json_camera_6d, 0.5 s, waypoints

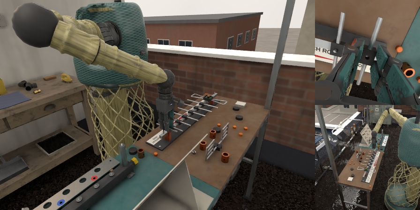R 44 97 929, 5 90 44, -64 37 -68, 23. Base. Camera 616, -5 -90 -44
{"arm": {"position": [0.044, 0.097, 0.929], "rotation": [0.768, 0.243, -0.593, -0.639, 0.366, -0.677], "gripper": 0.023}, "base": [0.000, 0.000, 0.000]}

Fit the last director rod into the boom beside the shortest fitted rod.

{"arm": {"position": [0.030, 0.108, 0.941], "rotation": [0.769, 0.244, -0.591, -0.637, 0.373, -0.675], "gripper": 0.013}, "base": [0.000, 0.000, 0.000]}
